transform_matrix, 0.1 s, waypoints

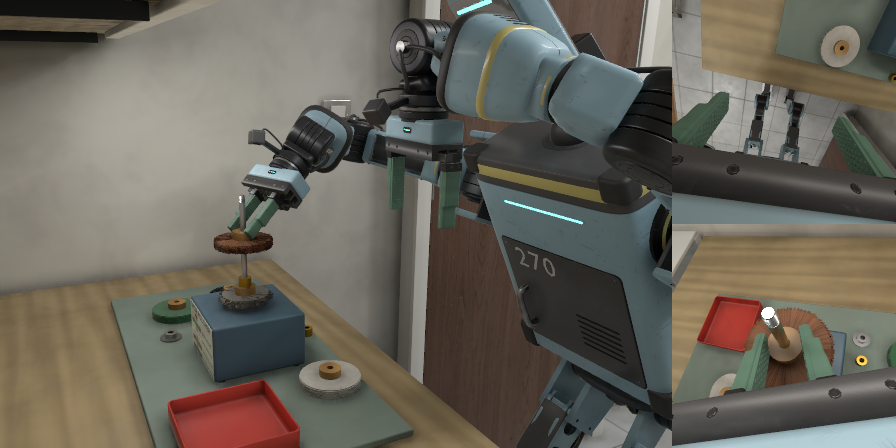R 589 -240 247, 71 28 -64, 37 -93 1, 32. L 432 49 326, 0 0 -100, 0 -100 0, 110. Base. Camera 876 700 507, -43 -87 -25, -90 44 1
right matrix: 0.595 0.373 0.712 0.589 0.244 -0.928 0.282 -0.240 0.766 0.006 -0.643 0.247; gripper: 0.032
left matrix: 1.000 0.000 0.000 0.432 0.000 -1.000 0.000 0.049 0.000 0.000 -1.000 0.326; gripper: 0.110
base: 0.000 0.000 0.000

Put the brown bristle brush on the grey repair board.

right matrix: 0.594 0.375 0.712 0.589 0.246 -0.927 0.283 -0.240 0.766 0.007 -0.643 0.337; gripper: 0.023
left matrix: 1.000 0.000 0.000 0.431 0.000 -1.000 0.000 0.049 0.000 0.000 -1.000 0.325
